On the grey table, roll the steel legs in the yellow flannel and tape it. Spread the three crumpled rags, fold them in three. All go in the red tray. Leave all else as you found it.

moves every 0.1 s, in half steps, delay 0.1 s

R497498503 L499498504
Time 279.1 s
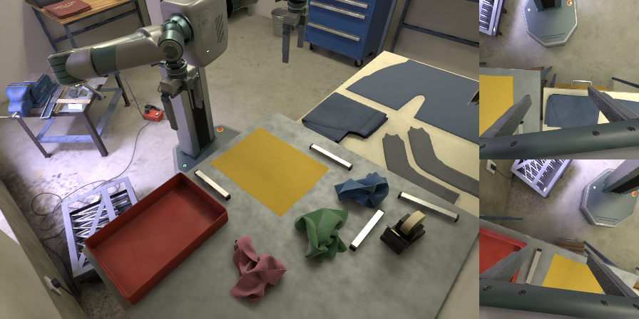C547 R442676463500600500554500584128e358622466 L544665546500600500554500584128e576607624

R499496507502500504500e509494495
R503496512504500508500e522478492
R505494519509500515500e536446493
R510492526512500520500e548414498
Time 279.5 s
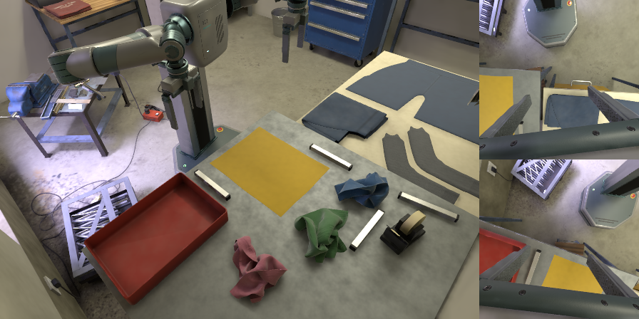C547 R442676464497600501554500584128e359621465 L544665546500600500554500584128e576607624

R513490531515500523500e563394502
R515490535516500525500e578394501
R516488538517500527500e588412496
R517490537517500527500e587430493
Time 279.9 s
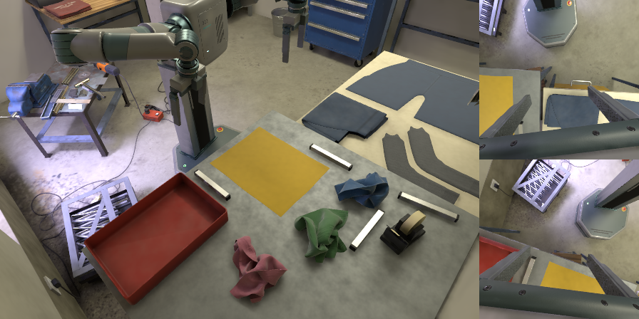C547 R444674470482598511554500584128e372602465 L544665546500600500554500584128e576607624

R515490533517500524500
R512492527513500518500
R507492521509500515500 L499498502
R504494514
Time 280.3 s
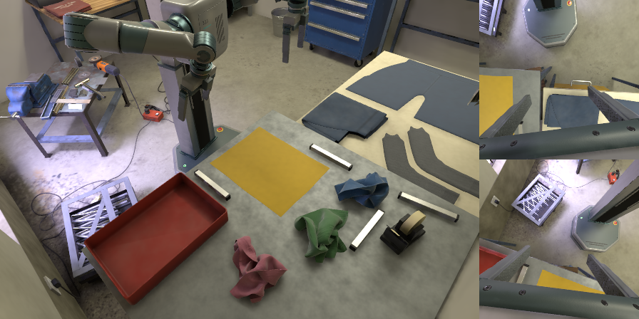C547 R447673474471594519554500584128e382595465 L544665546500600500554500584128e576607624

R501496508
hold
hold
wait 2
R497496503
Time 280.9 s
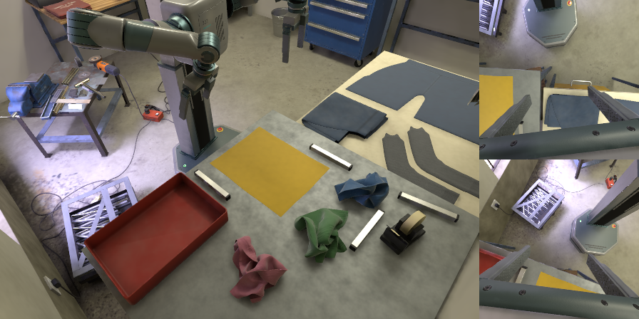C547 R447673475468593520553500584128e385593465 L544665546500600500554500584128e576607624

R496494505
hold
hold
hold
hold
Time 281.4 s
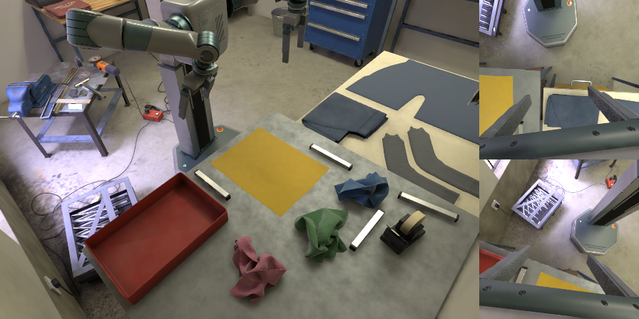C547 R447673475468593520553500584128e385593465 L544665546500600500554500584128e576607624

B502497499
B506490495
B512480490
B518470486
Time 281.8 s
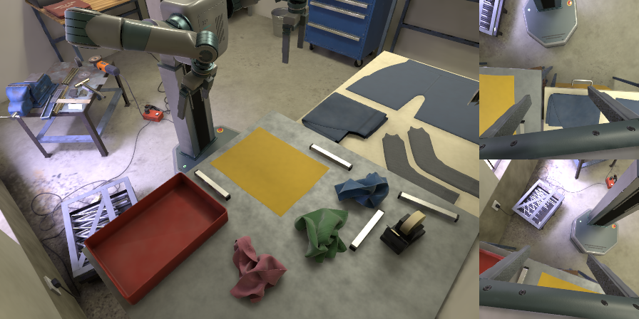C547 R445672471468593520555501584128e382593461 L543664541500600500555500584128e576607618

R498504493 B523461482
B527453478
B530447475
B533443473
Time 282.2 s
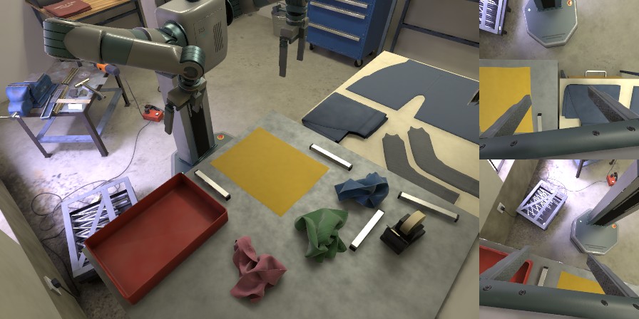C547 R435673448470593522560500580128e372593443 L538665512500600500560500580128e575607587

B534441472
B534441472
B532442473
B531446474
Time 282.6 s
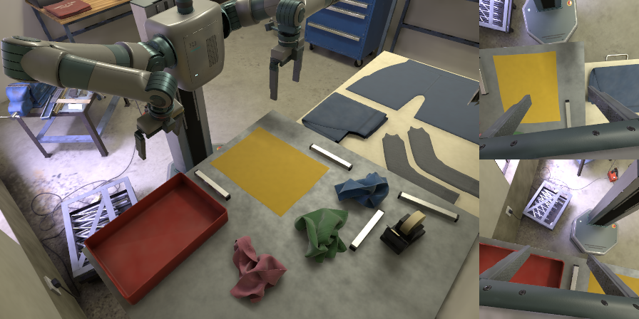C547 R422673423471593524565500576128e361593425 L528665479500600500565500576128e572607557

B528451477
B524458480
B519466484
B515476488
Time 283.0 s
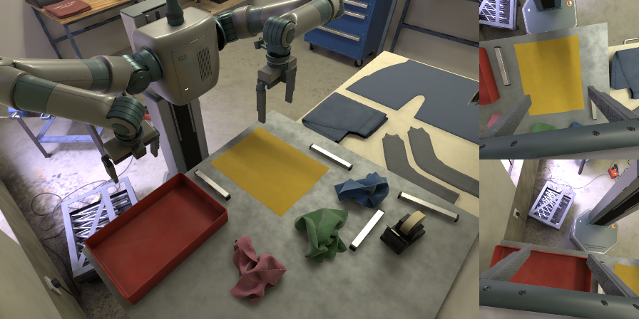C547 R408673402473593526570500571128e346592407 L518665451500600500570500571128e566607524

B509486493
hold
hold
hold
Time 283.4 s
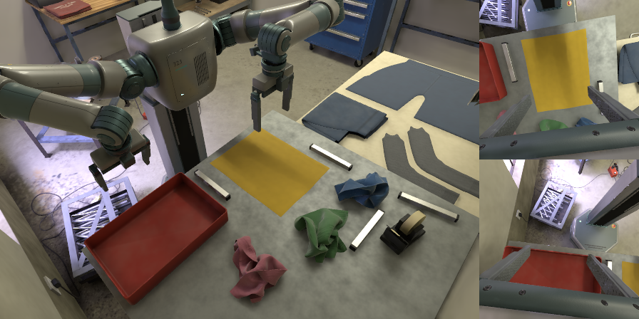C547 R404672397474593527571500570128e342592401 L515665444500600500571500570128e564607513

hold
hold
hold
hold
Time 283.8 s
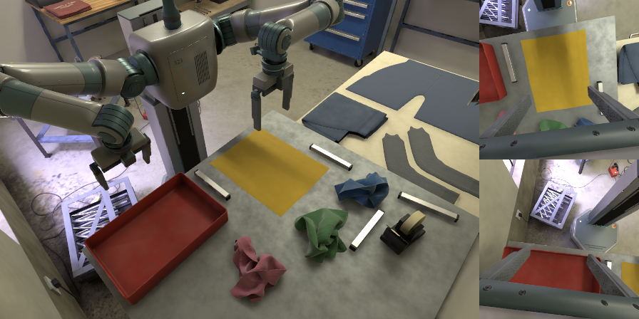C547 R404673397474593527571500570128e342593401 L515665444500600500571500570128e564607513

hold
L501498506
B500500494
B500500482
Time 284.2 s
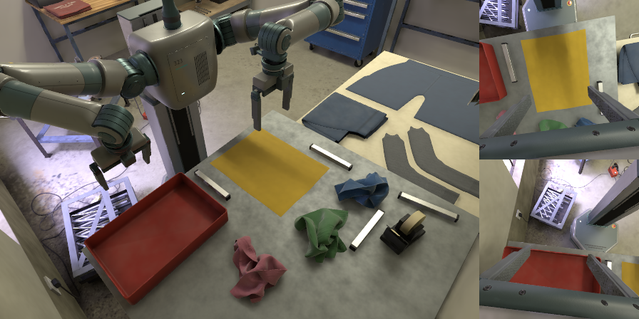C547 R404673397474593527571500570128e341593401 L515665444500600500571500570128e564607513

B500500467
B500500453
B500500442
B500500433
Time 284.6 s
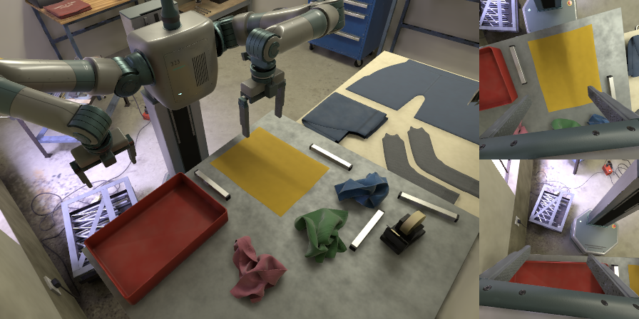C547 R390673399476593529578500562128e330593408 L505665434500600500578500562128e561607501

B500500427
B500500425
R500498503 B500500426
B500500430
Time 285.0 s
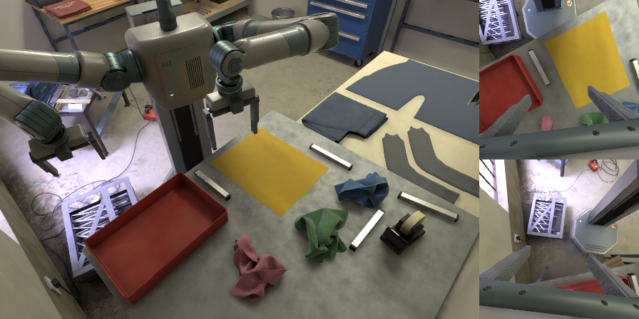C547 R362673409483593534590500544128e306593429 L482665419500600500590500544128e551607473

B500500437
B500500448
B499500461
B499500475
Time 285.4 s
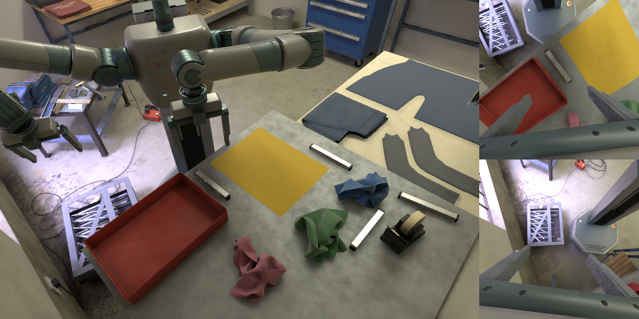C547 R341673421489593536596500528128e289593452 L461665410500600500596500528128e538607450

hold
hold
hold
hold
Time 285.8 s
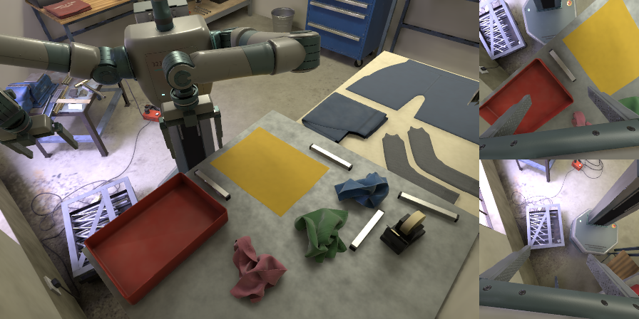C547 R338673424490593536597500526128e285593459 L457665410500600500597500526128e534607446

hold
L503498503
L516500500500494500500
L532504495500486500494
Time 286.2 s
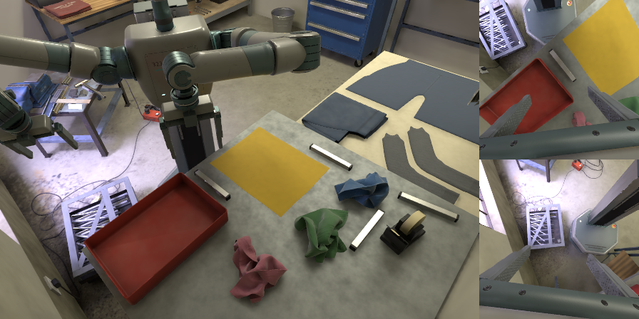C547 R337673424490593536597500526128e285593459 L458665409500600500597500526128e534607446

L553510489500474503500
L571512482500466503491
L582514478500462503500
L584514478499460502496
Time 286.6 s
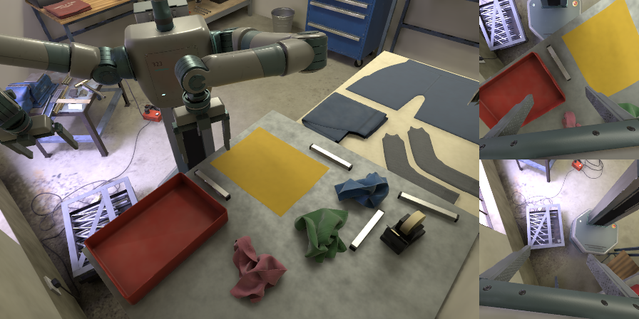C547 R338673424490593536597500526128e285593458 L468667406499600501591501542118e541610449

L586514479500460500500
L586514479500458500495
L586514479502458501500e543510532
L584514478500458503496
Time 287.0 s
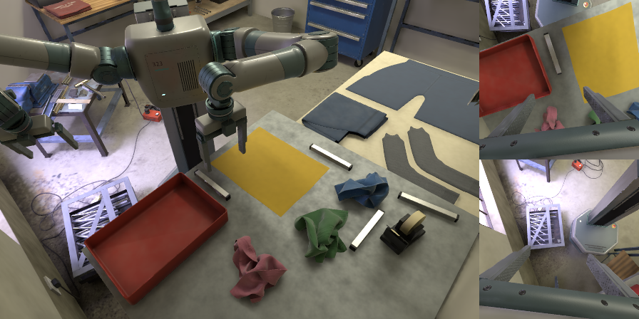C547 R338673424490593536597500526128e285593459 L480669403498600500580501560109e548612453

L584514478499460502500
L586514476499460502496
L586514479499460502500
L586516479500460503496
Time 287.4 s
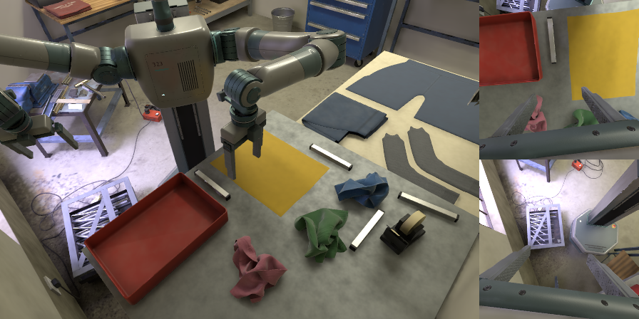C547 R338673424490593536597500526128e285593459 L496672398497600500561502579101e556615459

L586514479499460502500
L586514476500458500495
L586514476500458500500
L586514476502458501496
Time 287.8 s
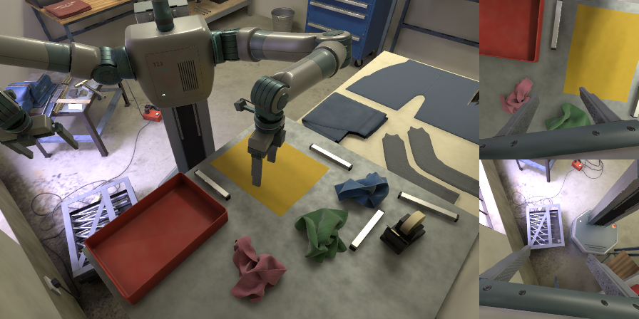C547 R338673424490593536597500526128e285593459 L508674394496600499544502590092e560617463

L586516479499460502500
L584516478499460502496e516508515
L586516479499460502500
L584514478500460500496
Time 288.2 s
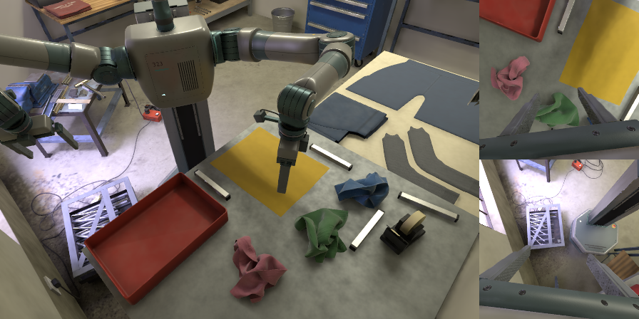C547 R338673424490593536597500526128e285593459 L524678389495600499518502598084e564619467

L584514478500460500500
L586514476499460502495
L586514476499458502500
L586514476499458502496
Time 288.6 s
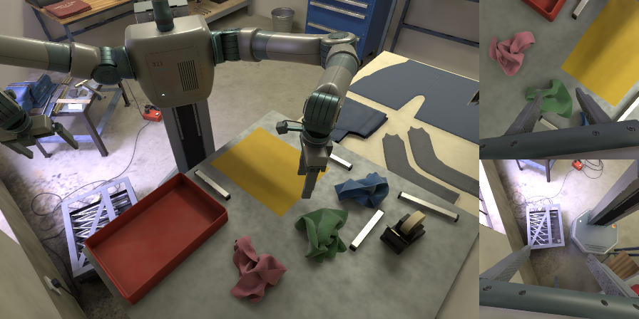C547 R338673424490593536597500526128e285593459 L538680385494600498495502600075e566621468

L584514478500458500500
L584514478500460500496
L584514478500460500500
L584514478499460502496
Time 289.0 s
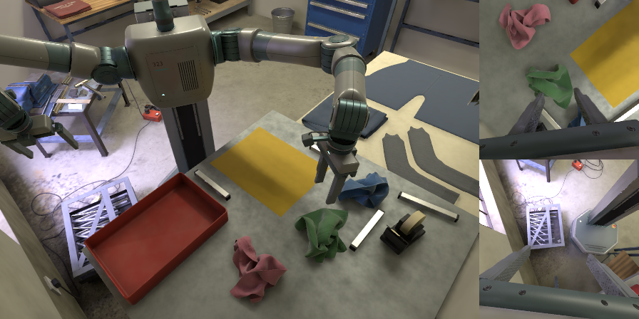C547 R338673424490593536597500526128e285593459 L550683381494600497474502597067e566623468

L586514476499460502500
L586514476499458502496
L584516478500458500500
L584516478500460500496
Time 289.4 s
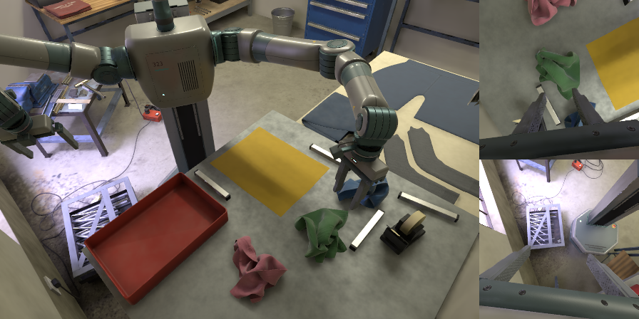C547 R338673424490593536597500526128e285593459 L564685376493600495452501588059e565625465

L577512480500464500500
L571510482500466500500
L554508487500474500500
L540506491498480499500
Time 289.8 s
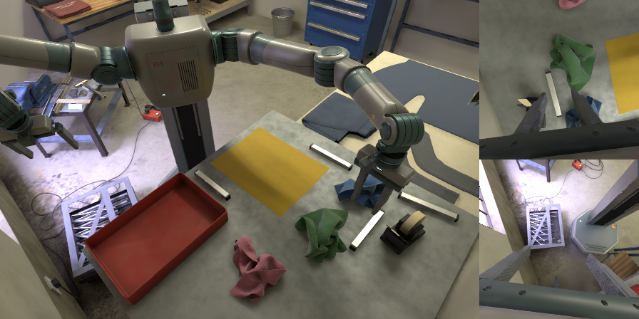C547 R338673424490593536597500526128e285593459 L577688372493600495435500576055e560628459

L522502495498488499500
L511500499
hold
hold
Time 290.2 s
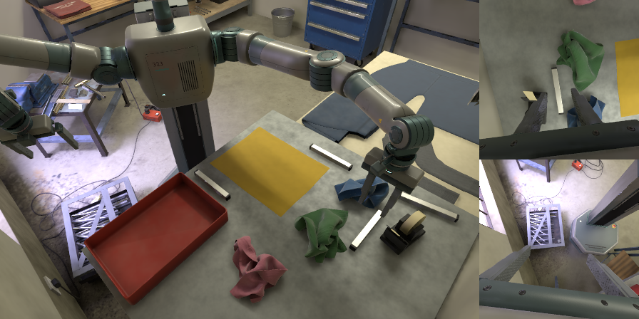C547 R338673424490593536597500526128e285593459 L581688371494600494429500571055e556629455

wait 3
L498498506
L498496509
hold
hold
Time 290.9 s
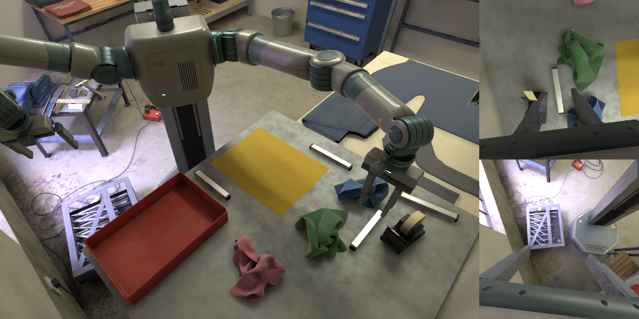C547 R338673424490593536597500526128e285593459 L581688371494600494429500571055e557629456

hold
hold
L502510504500500500497
L506524505500500500494
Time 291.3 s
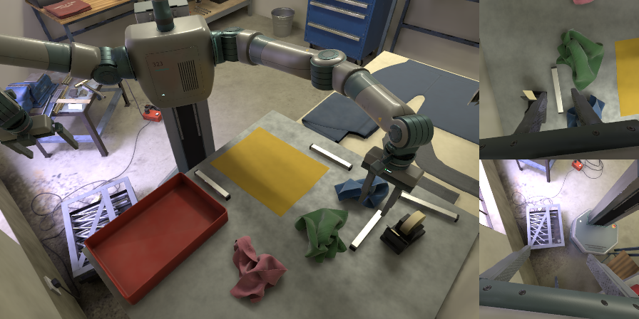C547 R338673424490593536597500526128e285593459 L581688371494600494429500571055e557629456

L515546507
L519560508501500498496
L521570509
L519572508501502498500
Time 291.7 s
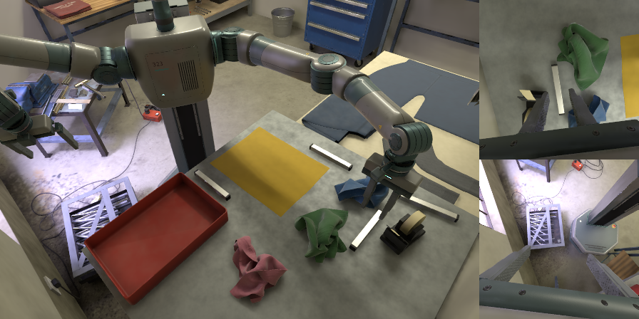C547 R338673424490593536597500526128e285593459 L584696372494600494429500571045e558632456

L514574508
L511574506
L505574507500500500500
L503574505
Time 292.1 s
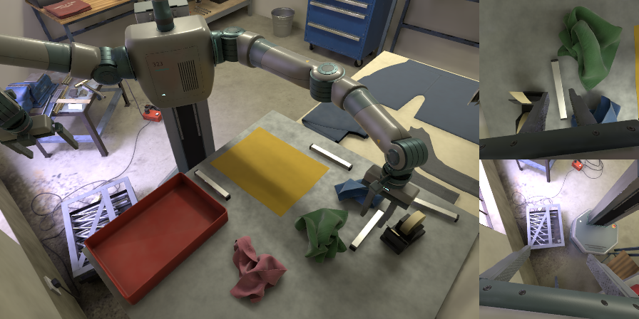C547 R338673424490593536597500526128e285593459 L586708373495600495430500571045e558639455

L501568506
L501562506
L501550506
L501538506
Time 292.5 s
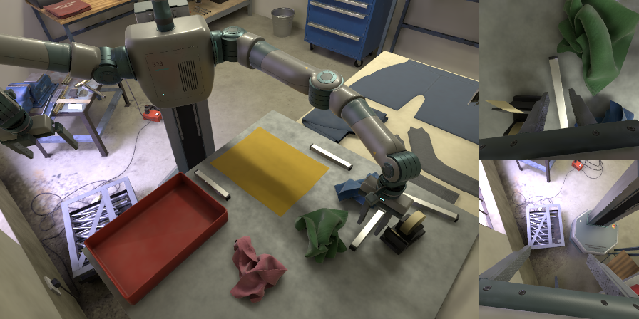C547 R338673424490593536597500526128e285593459 L587721373495600495430500571045e557647455

hold
L499508504
hold
hold
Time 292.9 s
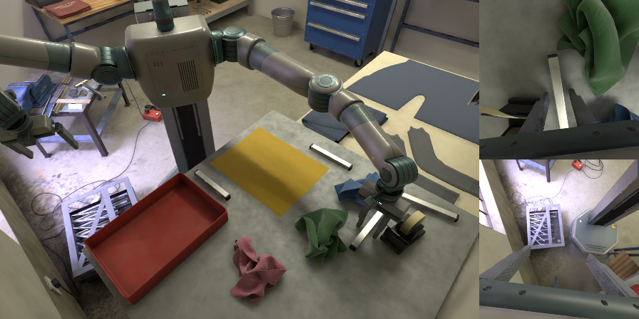C547 R338673424490593536597500526128e285593459 L587724373495600495430500571045e557648455

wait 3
L497498503
hold
hold
L497498503500500500460
L497498503500500500460
L499498504500500500475
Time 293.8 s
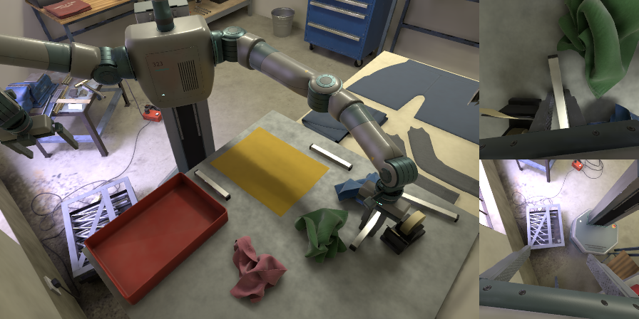C547 R338673424490593536597500526128e285593459 L587724373495600495430500571020e557648455

hold
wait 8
L498482506
L498462506
L498432506
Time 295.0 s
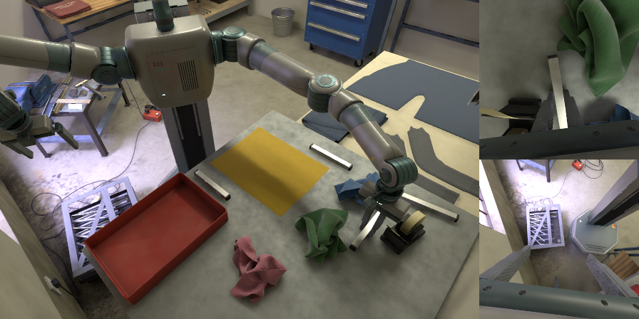C547 R338673424490593536597500526128e285593459 L587724373495600495430500571020e557648455

L497412507
L495398509
L494398511
L487404513
